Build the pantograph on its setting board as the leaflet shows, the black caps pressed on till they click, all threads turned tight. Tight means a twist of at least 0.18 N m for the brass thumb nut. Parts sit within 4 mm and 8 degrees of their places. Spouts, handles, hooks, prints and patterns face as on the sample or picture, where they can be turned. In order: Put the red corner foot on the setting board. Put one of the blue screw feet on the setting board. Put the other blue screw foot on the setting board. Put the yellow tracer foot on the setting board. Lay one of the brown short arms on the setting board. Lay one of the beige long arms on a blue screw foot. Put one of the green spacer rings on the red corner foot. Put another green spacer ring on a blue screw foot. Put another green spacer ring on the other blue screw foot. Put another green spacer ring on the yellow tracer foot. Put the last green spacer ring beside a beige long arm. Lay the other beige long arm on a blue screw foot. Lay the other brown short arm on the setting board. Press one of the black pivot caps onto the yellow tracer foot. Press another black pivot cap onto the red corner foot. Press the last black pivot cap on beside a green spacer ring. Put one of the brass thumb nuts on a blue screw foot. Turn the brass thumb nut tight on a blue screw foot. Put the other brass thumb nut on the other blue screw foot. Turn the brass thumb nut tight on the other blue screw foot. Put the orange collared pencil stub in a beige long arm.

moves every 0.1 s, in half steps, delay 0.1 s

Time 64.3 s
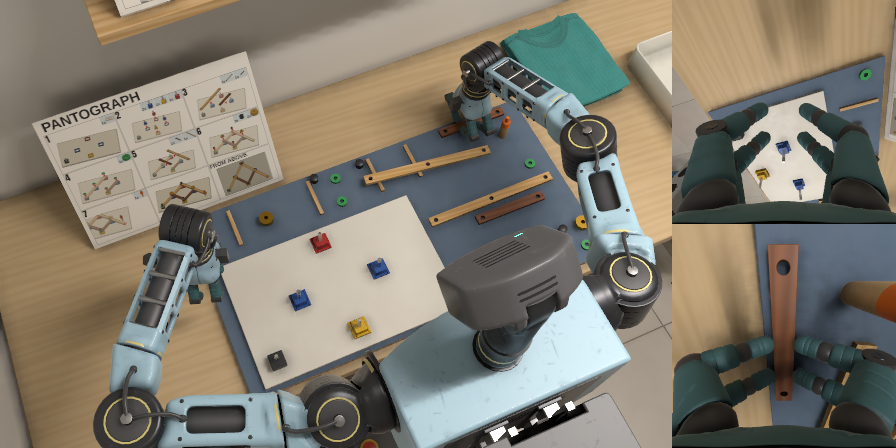C564 R568853481500600500540500408016t519484609i519516609m481516609r481484609e605776417 L438816374500600500492500600031t518523631i519476631m481477631r481524631e427759298

Rt500505500i500495500m500495500r500505500
Rt500499500i500499500m500500501r500505500
Ri500501500m500501500r500503500
Rt500503498i500495497m500495497r500504497
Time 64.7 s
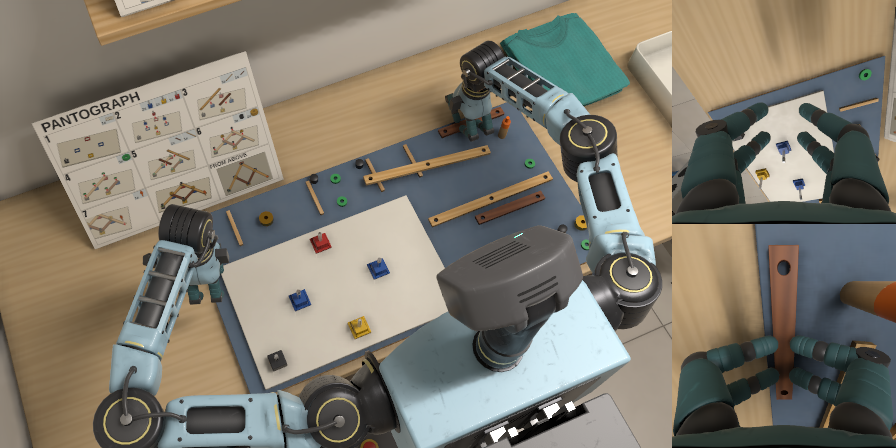C564 R568852481500600500540500408010t519487609i519513610m481513610r481487610e605776417 L438816374500600500492500600031t518523631i519476631m481477631r481524631e427759298

Rt500507496i500490494m500490494r500508494
Rt500509495i500487491m500487491r500511491
hold
R502498496
R502488496
R499474493500498500500
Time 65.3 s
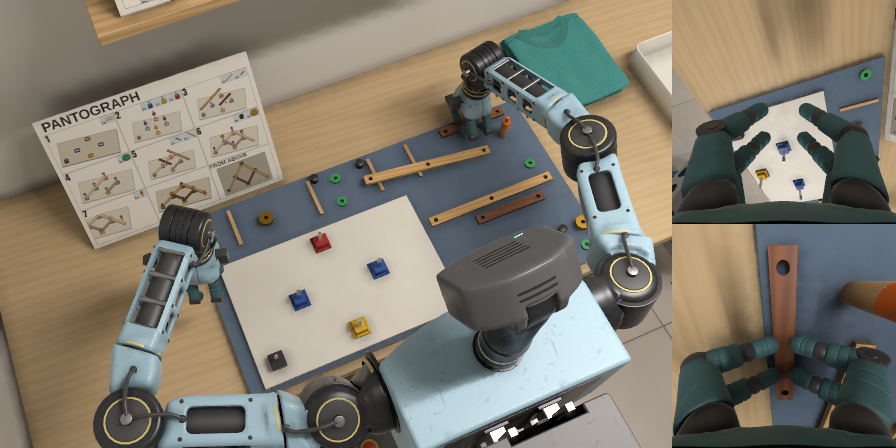C564 R568852481500600500540500408009t519487609i519513609m481513609r481488609e605776417 L438816374500600500492500600031t518523631i519476631m481477631r481524631e427759298

R488460474500494500500
R477454448500488500500e542458501
R462456420499482502500
R452462400499478502500
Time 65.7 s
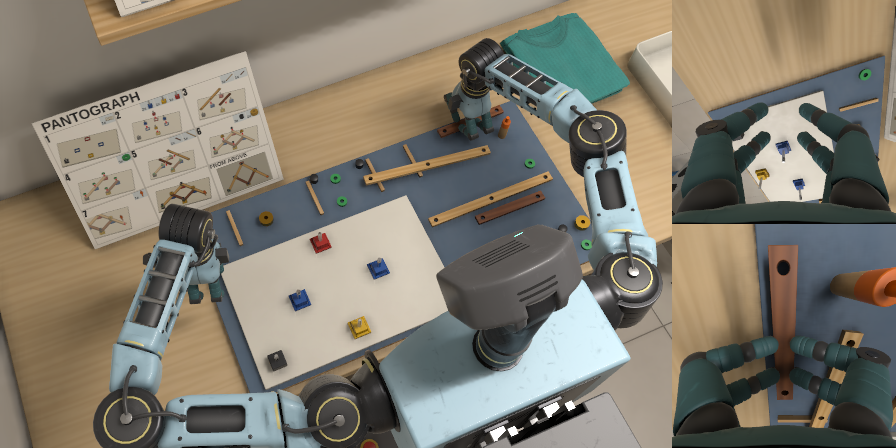C564 R566848478501600500542500409009t519488609i519513610m481513609r481488609e609772418 L438816374500600500492500600031t518523631i519476631m481477631r481524631e427759298

R442468384499474502500
R436472374498472499500
R432476367498470499500
R429476366497470501500
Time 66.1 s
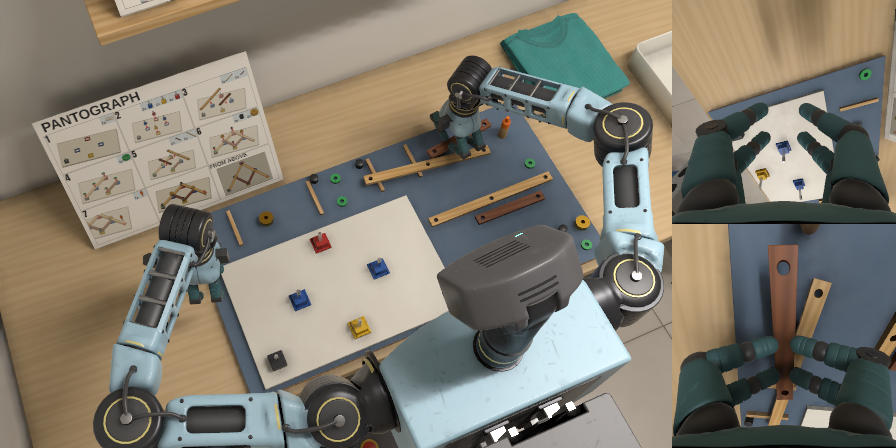C564 R557842462500600501554501416009t519488609i519513609m481513609r481488609e616766417 L438816374500600500492500600031t518523631i519476631m481477631r481524631e427759298

R429476366497468501500
R430476364497468501500
R431476365497468501500e464480504
R431476365497470501500
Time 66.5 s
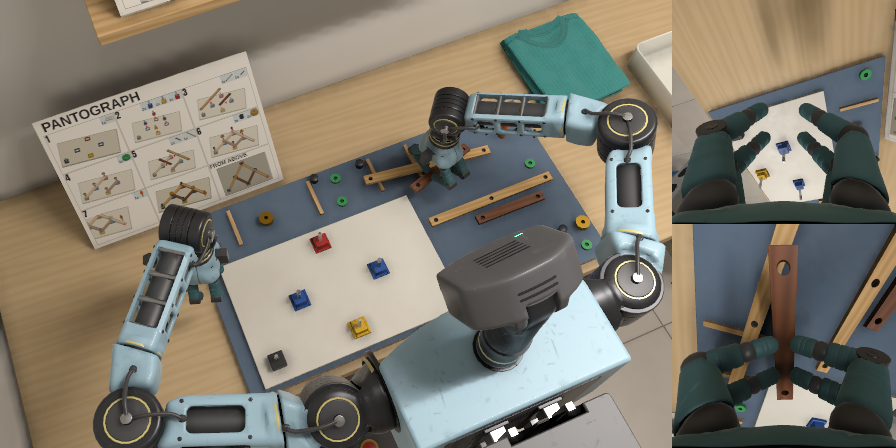C564 R546839441500600500567500426009t519488609i519513609m481513609r481488609e616763417 L438816374500600500492500600031t518523631i519476631m481477631r481524631e427759298

R429476366497470501500
R429476366500470500500
R429476366500468500500
R431478365500468500500
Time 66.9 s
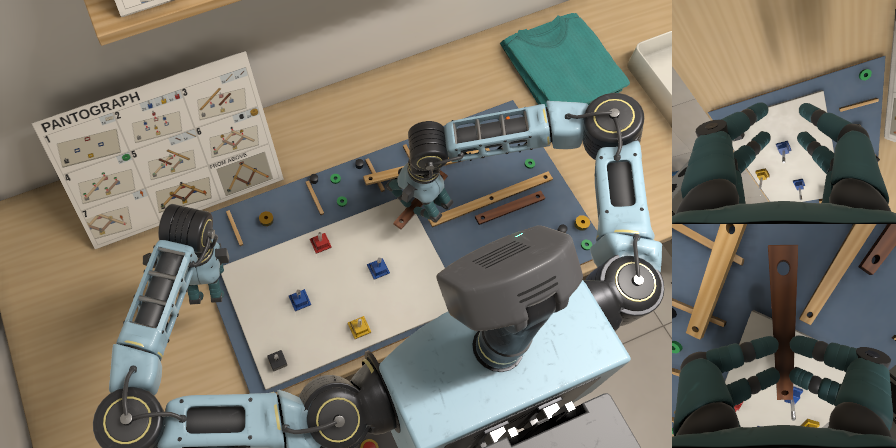C564 R534835420500600500578500438009t519488609i519513609m481513609r481488609e608760418 L438816374500600500492500600031t518523631i519476631m481477631r481524631e427759298

R431478365497468501500
R431478365497470501500
R432478367497470501500
R434482373499470502500
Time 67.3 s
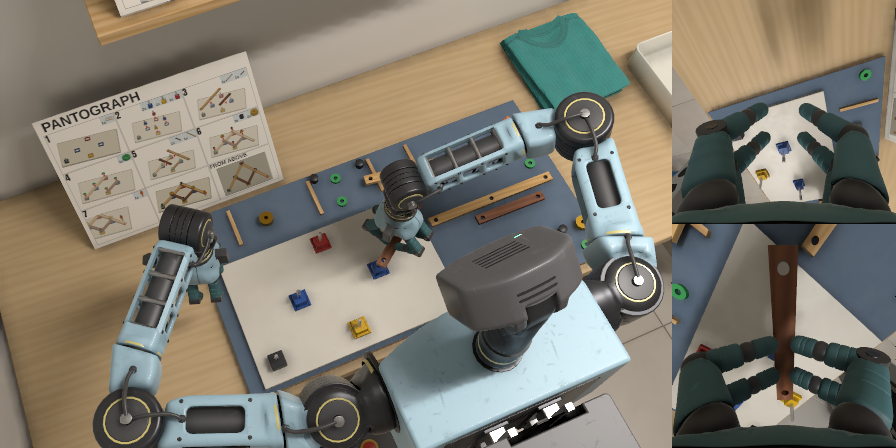C564 R523832399501600500588500452009t519488609i519513609m481513609r481488609e595759417 L438816374500600500492500600031t518523631i519476631m481477631r481524631e427759298

R440494383499474502500
R450506399499476502500
R466520429
R481526457497490501500
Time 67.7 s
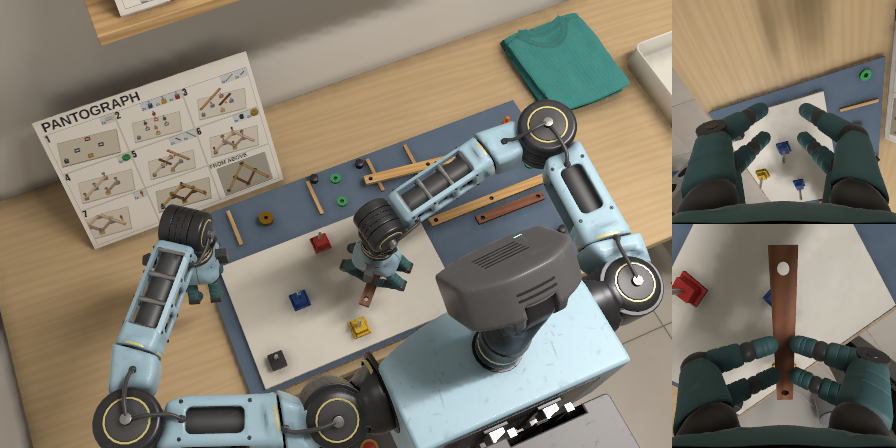C564 R513830380501600501594500466009t519488609i519513609m481513609r481488609e580759413 L438816373500600500492500600031t518523631i519476631m481477631r481524631e427759298

R494522481
hold
hold
hold
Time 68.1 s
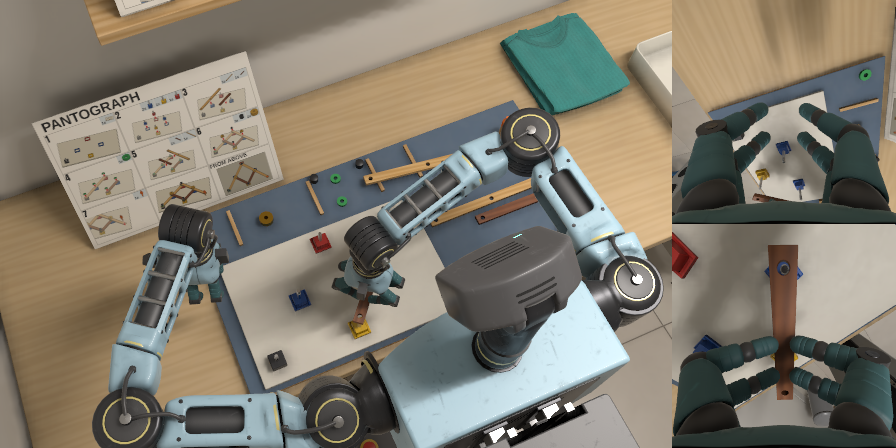C564 R510834375501600500595499470009t519488609i519513609m481513609r481488609e575761411 L438816374500600500492500600031t518523631i519476631m481477631r481524631e427759298

hold
hold
R503500499
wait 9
R504506502
R504512502
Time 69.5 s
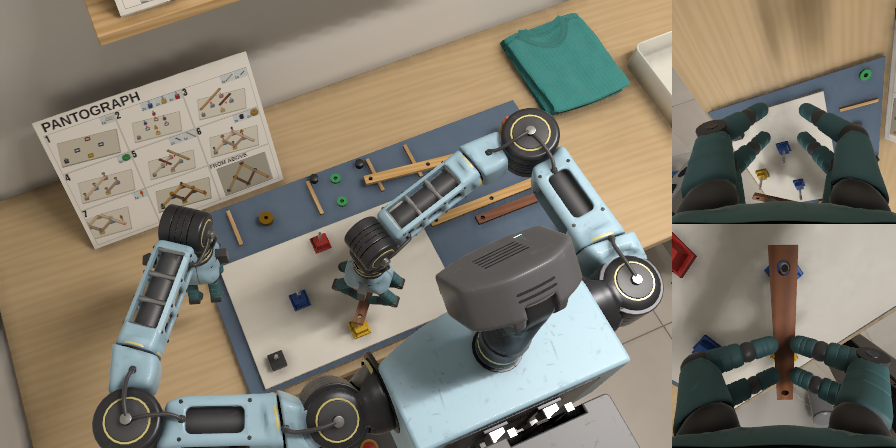C564 R510834375500600499595499470009t519488609i519513609m481513609r481488609e575761411 L438816374500600500492500600031t518523631i519476631m481477631r481524631e427759298

R504518502
R504518502
R502516501
R503514499
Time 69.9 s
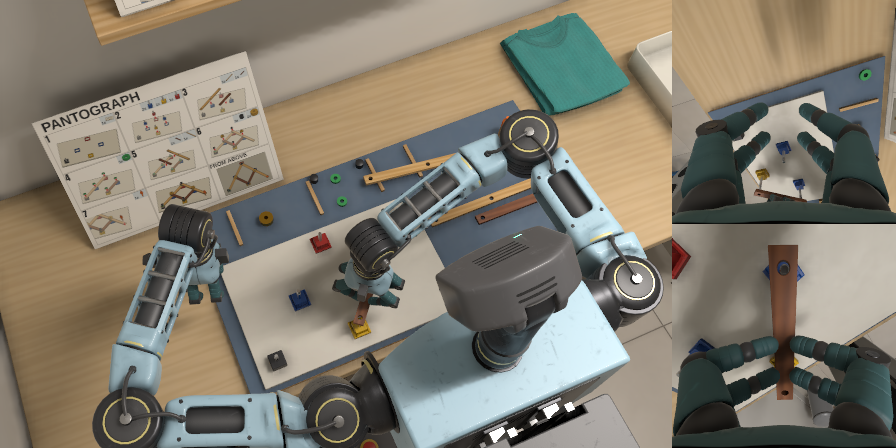C564 R510837376500600499595499470009t519488609i519513609m481513609r481488609e575762412 L438816374500600500492500600031t518523631i519476631m481477631r481524631e427759298

hold
hold
hold
hold
